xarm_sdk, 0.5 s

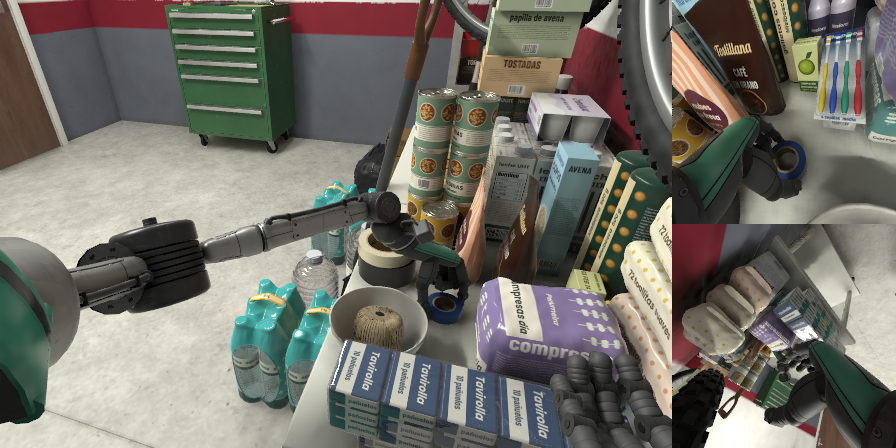R 534 62 318, 56 80 22, 13 18 -98, 73, tips 15 3 125, 21 91 126, 4 91 125, -12 91 122, -27 93 108. L 699 376 18, -4 -34 -94, -100 10 1, 37, tips 15 -10 124, 15 -80 125, 6 -43 71, -10 -40 63, -21 -40 56. Camera 279 3 507, 41 75 -52, 88 -48 0
right.set_servo_cartesian([533.7, 61.9, 318.0, -77.2, -0.3, -35.2])
right.set_gripper_position(647)
right.move_thumb(14.8, 2.9, 124.5)
right.move_index(20.8, 90.9, 125.5)
right.move_middle(4.0, 91.0, 125.4)
right.move_ring(-12.3, 90.9, 122.0)
right.move_little(-27.3, 93.2, 107.8)
left.set_servo_cartesian([699.4, 375.6, 18.3, 179.6, -19.8, -95.4])
left.set_gripper_position(324)
left.move_thumb(15.0, -10.0, 124.5)
left.move_index(14.8, -80.0, 125.3)
left.move_middle(6.2, -43.3, 70.7)
left.move_ring(-10.0, -40.2, 62.6)
left.move_little(-21.0, -39.6, 56.4)

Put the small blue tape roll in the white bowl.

right.set_servo_cartesian([533.5, 61.9, 318.2, -77.2, -0.3, -35.2])
right.set_gripper_position(644)
right.move_thumb(14.9, 3.2, 124.6)
right.move_index(20.8, 90.8, 125.5)
right.move_middle(4.0, 91.1, 125.4)
right.move_ring(-12.3, 91.1, 122.0)
right.move_little(-27.3, 93.4, 107.8)
left.set_servo_cartesian([689.8, 391.6, 88.1, 179.6, -19.8, -95.4])
left.set_gripper_position(189)
left.move_thumb(16.0, -26.2, 122.5)
left.move_index(16.1, -65.7, 123.6)
left.move_middle(6.3, -43.3, 64.8)
left.move_ring(-9.9, -41.1, 57.1)
left.move_little(-21.3, -40.9, 52.4)
